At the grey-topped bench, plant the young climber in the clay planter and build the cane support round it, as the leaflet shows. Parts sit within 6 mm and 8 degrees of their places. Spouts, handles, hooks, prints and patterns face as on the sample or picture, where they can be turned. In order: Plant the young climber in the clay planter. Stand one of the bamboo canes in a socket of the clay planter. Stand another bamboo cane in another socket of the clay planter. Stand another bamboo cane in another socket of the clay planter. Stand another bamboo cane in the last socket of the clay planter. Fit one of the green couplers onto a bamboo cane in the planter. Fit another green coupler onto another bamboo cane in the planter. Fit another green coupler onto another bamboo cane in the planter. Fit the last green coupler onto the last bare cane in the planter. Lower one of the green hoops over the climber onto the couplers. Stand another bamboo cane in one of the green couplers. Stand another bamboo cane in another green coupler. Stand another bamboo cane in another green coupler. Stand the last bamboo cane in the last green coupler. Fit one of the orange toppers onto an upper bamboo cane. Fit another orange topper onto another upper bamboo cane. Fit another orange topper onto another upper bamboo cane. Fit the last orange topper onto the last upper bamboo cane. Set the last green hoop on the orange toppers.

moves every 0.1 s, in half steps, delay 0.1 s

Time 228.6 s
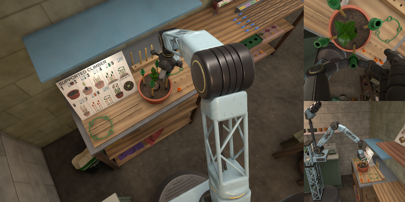C564 R514739405503600497555501584019t500476659i530594676m500518660r470595676e536601317

hold
hold
R502518498
R502526498
R502532498
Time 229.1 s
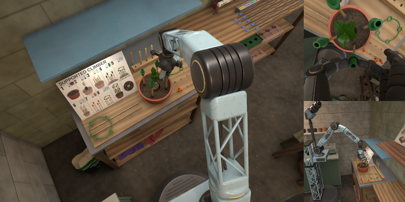C564 R514740405502600497555501584019t500476659i530594676m500518660r470595676e536602317

R500534500
R498530500
R496524501
hold
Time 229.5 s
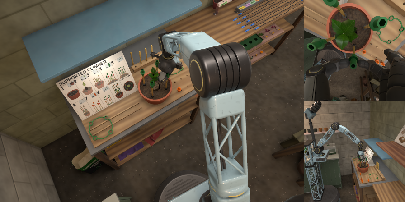C564 R514743405502600497555501584019t500476658i530594676m500519660r470595676e535603319

hold
hold
hold
hold
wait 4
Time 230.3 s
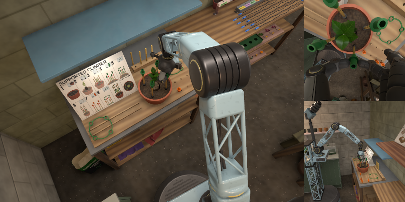C564 R513743405502600497555501584020t500476658i530594676m500519660r470595676e535603319

hold
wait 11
R500512500t500512494m500480490r500499500
R500506500t500505498m500492497r500499500
R500502498t500499500m500499500r500501500
